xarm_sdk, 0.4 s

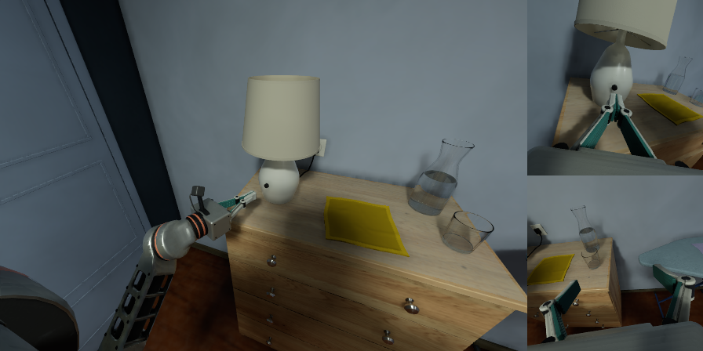R 449 -505 198, 89 7 -45, 11 -99 6, 144. L 581 244 93, 93 -37 -7, -37 -93 1, 0. Camera 128 31 466, 80 30 -51, 35 -94 0
right.set_servo_cartesian([449.5, -505.2, 198.1, 172.7, -62.8, 12.9])
right.set_gripper_position(849)
left.set_servo_cartesian([581.2, 243.6, 93.1, 174.5, -86.0, -16.0])
left.set_gripper_position(0)

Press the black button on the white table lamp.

right.set_servo_cartesian([449.6, -505.1, 198.1, 172.7, -62.9, 12.9])
right.set_gripper_position(850)
left.set_servo_cartesian([594.3, 231.4, 84.1, -10.0, -89.9, -189.4])
